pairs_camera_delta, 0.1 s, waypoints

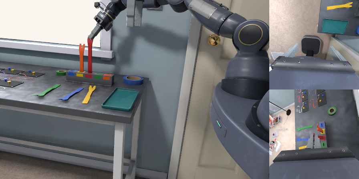R -215 -263 1038, -63 78 4, 14 6 99, 3. L 0 -199 615, -7 94 33, 18 -31 93, 110. Camera 344, 7 -94 -33

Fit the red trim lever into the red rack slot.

R: position x=+0 y=+5 z=+1 rotation rx=-0.6 ry=+0.4 rz=+0.1 grip=-3 | L: position x=+0 y=+0 z=+0 rotation rx=+0.1 ry=+0.0 rz=+0.0
